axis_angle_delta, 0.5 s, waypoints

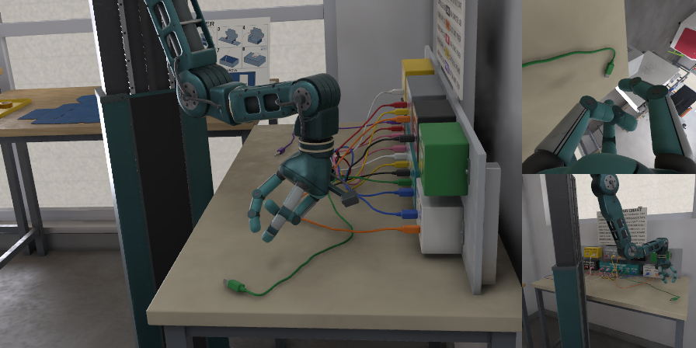R 431 83 87, 8 -67 -74, 9 -73 67, 37, tips 0 30 106, 22 13 153, -22 13 152. Base. Camera 1416 -243 554, -90 29 -33, 33 94 -7

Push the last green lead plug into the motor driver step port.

position: 2.1 -2.8 -0.3; rotation: 0.03 0.00 -1.00 36.5; gripper: 3.7; thumb: 0.0 0.0 0.0; index: 0.1 0.1 0.0; middle: 0.0 0.0 0.0
base: 0.0 0.0 0.0
